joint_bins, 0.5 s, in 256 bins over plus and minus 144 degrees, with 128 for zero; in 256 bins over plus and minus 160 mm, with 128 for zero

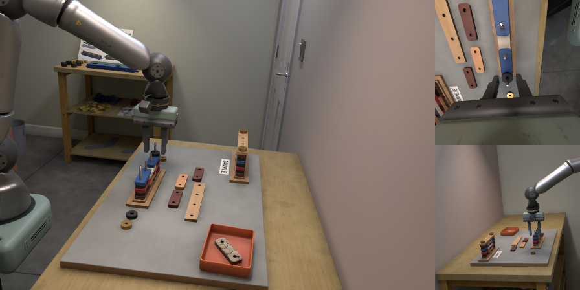R joints 49 6 -26 114 3 61 -75, 158 -389 102, 0 0 -100, 2 100 0, 37. Torso joints 404. Base. Camera -752 -579 501, 93 2 -38, 5 -99 8

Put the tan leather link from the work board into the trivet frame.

131 131 126 119 129 134 124 86 128 128 128 128
